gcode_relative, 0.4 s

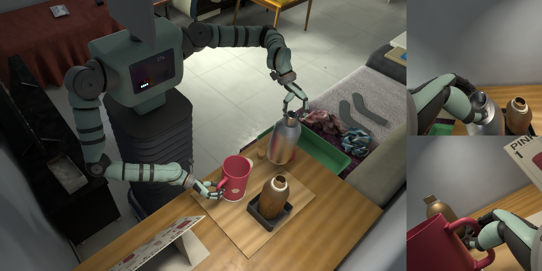R 462 24 932, 38 89 -26, 92 -40 0, 5, tips 13 30 105, 18 48 105, 3 48 105. L 516 283 1227, 26 -43 -87, -86 -51 0, 34, tips 13 -15 104, 17 -62 105, 3 -62 105. Base. Camera 860 -420 1924, -50 43 -75, 63 77 2

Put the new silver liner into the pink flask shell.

T1 G91 G1 X0.0 Y0.0 Z0.0 A0.0 B0.0 C0.0 S4.9
T2 G91 G1 X-28.9 Y-74.1 Z38.7 A0.6 B0.1 C-6.3 S19.4
